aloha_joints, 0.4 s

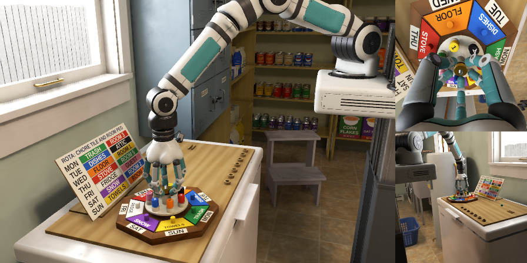R joints -41 61 75 0 44 -80, 543 420 98, -1 0 -100, -51 86 0, 36, tips 0 -26 146, 24 -8 146, 15 21 146, -15 21 146, -25 -8 146. Torso joints 861. Base. Camera 162 1226 568, 31 -89 -32, -94 -33 -1
[-0.714, 1.067, 1.302, 0.004, 0.775, -1.399, 0.23, 0.000, -0.026, 0.146, 0.024, -0.008, 0.146, 0.015, 0.021, 0.146, -0.015, 0.021, 0.146, -0.025, -0.008, 0.146, 0.861, 0.000, 0.000, 0.000]

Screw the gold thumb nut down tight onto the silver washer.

[-0.714, 1.065, 1.305, 0.001, 0.772, -2.241, 0.23, 0.000, -0.026, 0.146, 0.024, -0.008, 0.146, 0.015, 0.021, 0.146, -0.015, 0.021, 0.146, -0.025, -0.008, 0.146, 0.861, 0.000, 0.000, 0.000]
